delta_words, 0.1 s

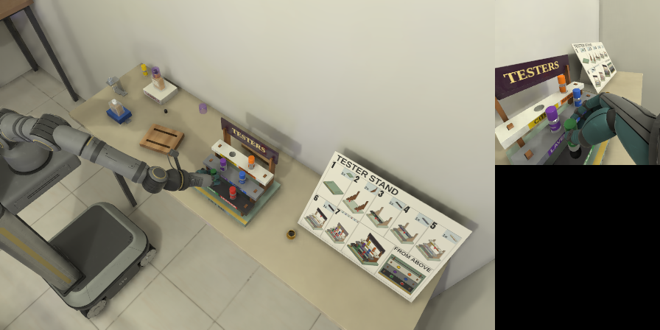R -114 1040 674, 29 65 70, 92 2 -40, 15, tips 12 26 105, 19 54 104, 3 53 103. Base. Camera 1171, 0 83 56, 100 0 0

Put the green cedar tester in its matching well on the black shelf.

R left 1 down 4 near 1 tipleft 1 close 14t501512497i500495499m501494498 B500500500
